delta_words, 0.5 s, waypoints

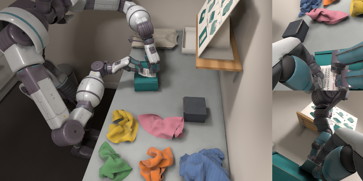R -36 826 994, 82 57 -1, 57 -82 0, 0, tips 21 52 152, 29 69 154, 6 69 154. L 37 833 991, -4 100 8, -47 -9 88, 0, tips 21 -49 152, 30 -64 154, 6 -63 154. Base. Camera 1728, -5 71 70, 100 7 0

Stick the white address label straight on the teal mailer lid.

R right 0t500507498i500494497m500496498 L down 2 tipaway 0t501498500i500502499m500500500 B500500500
